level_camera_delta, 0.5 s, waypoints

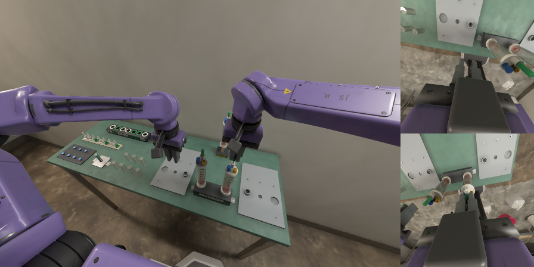R 112 342 265, 0 100 0, 95 0 -30, 9. L -97 393 297, 0 100 0, 96 0 -30, 17. Base. Camera 644, 0 68 73, 100 0 0

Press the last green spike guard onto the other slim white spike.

R500533500500500500491 L500500500 B500500500
